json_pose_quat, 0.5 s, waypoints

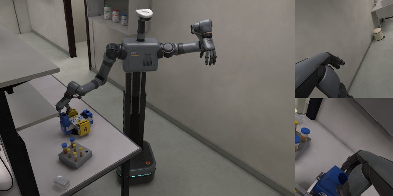R 340 -608 184, -2 -2 -100, 51 -86 1, 33, tips 16 21 123, 26 70 125, 6 70 125, -14 43 57. L 505 336 658, 0 0 -100, -100 0 0, 96, tips 17 13 122, 29 -106 123, 6 -107 125, -18 -107 121. Base. Camera 1828 -379 1238, -82 22 -53, 22 97 6
{"right": {"position": [0.340, -0.608, 0.184], "rotation": [0.007, 0.964, 0.264, -0.012], "gripper": 0.033, "thumb": [0.016, 0.021, 0.123], "index": [0.026, 0.070, 0.125], "middle": [0.006, 0.070, 0.125], "ring": [-0.014, 0.043, 0.057]}, "left": {"position": [0.505, 0.336, 0.658], "rotation": [0.001, 0.707, -0.707, 0.000], "gripper": 0.096, "thumb": [0.017, 0.013, 0.122], "index": [0.029, -0.106, 0.123], "middle": [0.006, -0.107, 0.125], "ring": [-0.018, -0.107, 0.121]}, "base": [0.000, 0.000, 0.000]}

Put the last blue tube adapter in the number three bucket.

{"right": {"position": [0.339, -0.608, 0.130], "rotation": [0.010, 0.964, 0.264, -0.015], "gripper": 0.018, "thumb": [0.017, 0.038, 0.119], "index": [0.025, 0.062, 0.123], "middle": [0.006, 0.061, 0.122]}, "left": {"position": [0.504, 0.336, 0.658]}}
